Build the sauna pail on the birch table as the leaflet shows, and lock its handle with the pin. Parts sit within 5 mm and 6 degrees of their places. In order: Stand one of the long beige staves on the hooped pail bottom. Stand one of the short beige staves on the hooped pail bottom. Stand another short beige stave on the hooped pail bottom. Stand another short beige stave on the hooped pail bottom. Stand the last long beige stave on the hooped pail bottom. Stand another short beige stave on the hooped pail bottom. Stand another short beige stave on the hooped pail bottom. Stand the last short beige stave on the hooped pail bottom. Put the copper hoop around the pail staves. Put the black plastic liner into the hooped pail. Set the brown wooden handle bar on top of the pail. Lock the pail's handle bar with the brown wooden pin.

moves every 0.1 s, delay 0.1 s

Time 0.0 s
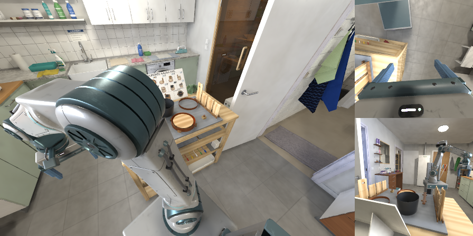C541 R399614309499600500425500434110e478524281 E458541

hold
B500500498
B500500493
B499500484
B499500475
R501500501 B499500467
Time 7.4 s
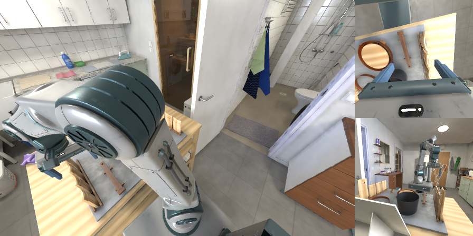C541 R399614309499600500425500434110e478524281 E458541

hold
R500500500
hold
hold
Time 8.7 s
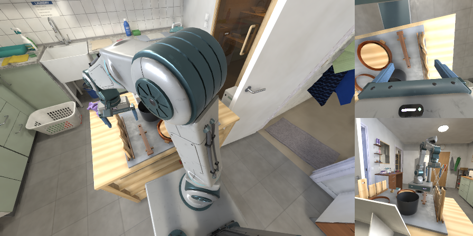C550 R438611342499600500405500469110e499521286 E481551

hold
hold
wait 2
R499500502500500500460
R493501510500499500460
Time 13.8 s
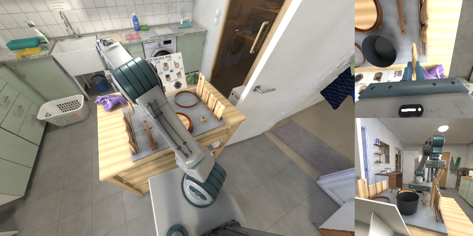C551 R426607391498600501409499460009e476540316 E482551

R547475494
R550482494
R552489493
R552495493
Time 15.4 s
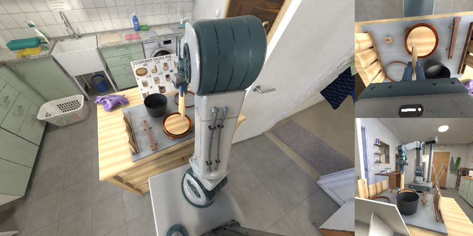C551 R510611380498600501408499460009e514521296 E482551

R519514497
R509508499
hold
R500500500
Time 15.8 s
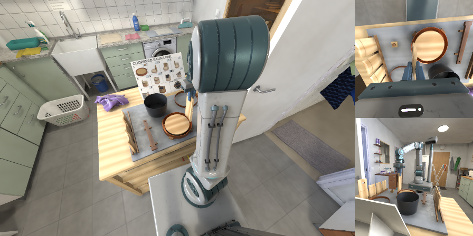C551 R517616379499600501408499460009e514521297 E482551

hold
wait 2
R500504501
R501509501
R501512501
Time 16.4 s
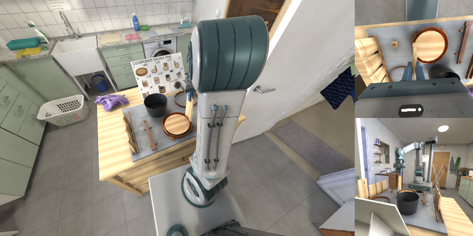C551 R517617379499600501408499460009e514521299 E482551

R500512500e493502506
R500513500
R500514500
R500513500
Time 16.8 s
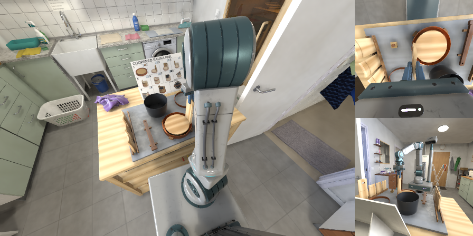C551 R518622379499600501409500460009e511522301 E482551

R500511500
R500507500
hold
hold
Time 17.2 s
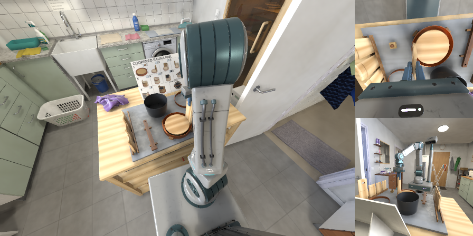C551 R518626380499600502408500460009e511523303 E482551

R500503500500500500527
hold
hold
hold
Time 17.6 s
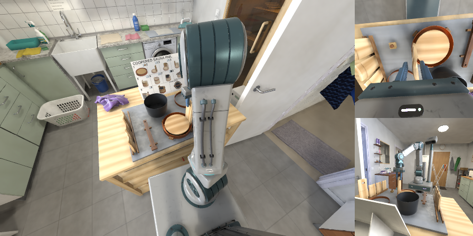C551 R518627379499600501408500460036e510523303 E482551

hold
hold
R500487500
R498473500
R488463498
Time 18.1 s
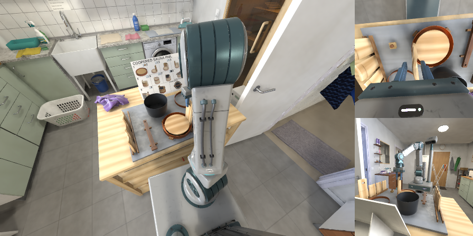C551 R518623379499600502408500460036e512522300 E482551

R475463497
R460478496
R450495495
R444506495499501500500
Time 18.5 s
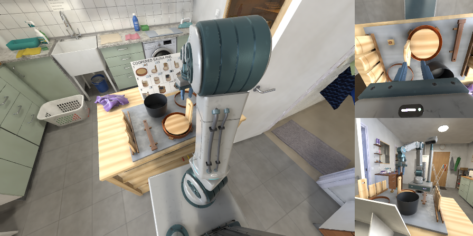C551 R505611378499600502408500460036e512521295 E482551

R444510495
R445512495
R445512495
R445512495
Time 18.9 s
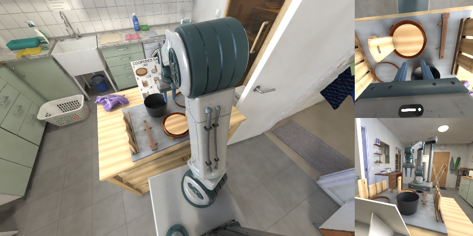C551 R481615376499600501408499461036e504522298 E482551

R446512494
R446512494500500500500e471509507
R445512495
R444512495
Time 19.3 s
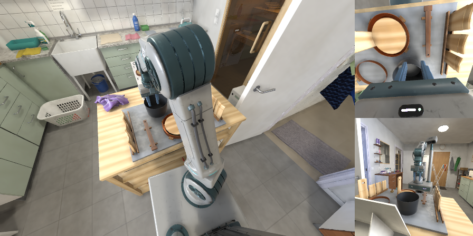C551 R458621374499600501408500461036e492527302 E482551

R445512495
R446511495
R446512495
R449514495
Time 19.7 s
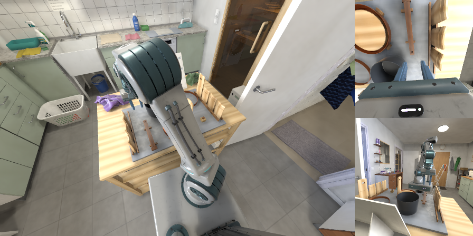C551 R431626372499600501408500461036e479533306 E482551

R454515495
R465515497
R476514498
R488509499
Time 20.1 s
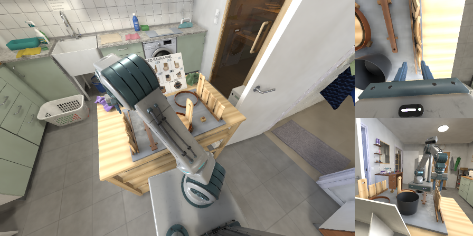C551 R416633371499600500408500461036e470541308 E482551

hold
hold
hold
hold
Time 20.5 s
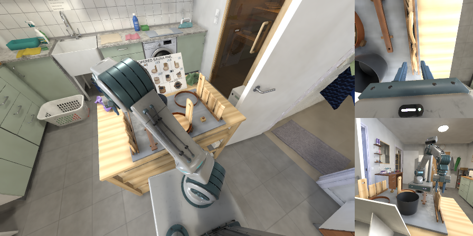C551 R415634371499600501408499460036e469541309 E482551

R501509499499500500500
R502518499
R502521500
R501517500
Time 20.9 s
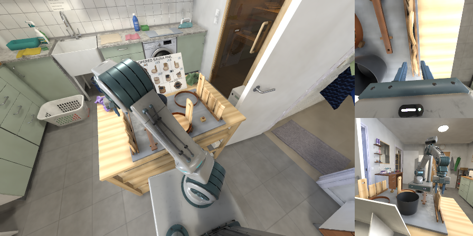C551 R415639370499600500408499461036e468543310 E482551

R501510499
hold
hold
R500499500500499500464
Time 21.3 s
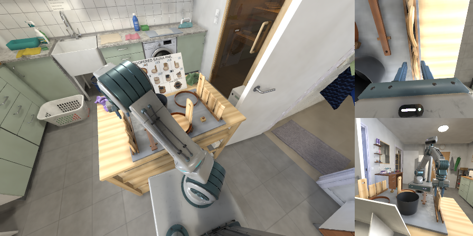C551 R415642370499600500408499461036e467543310 E482551

hold
hold
hold
R500499500
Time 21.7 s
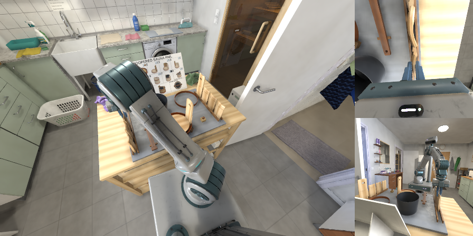C551 R415642370499600500408499460008e467543310 E482551

R500492500
R501484500
R501481500e502496494
R501484500
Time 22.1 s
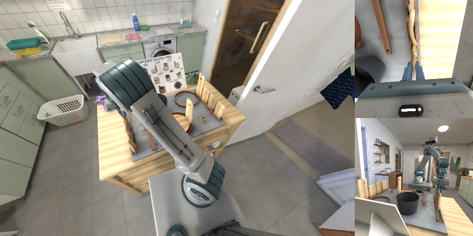C551 R415637370499600500408499460008e468542309 E482551

R500491500
hold
hold
hold
R509494503500498500500
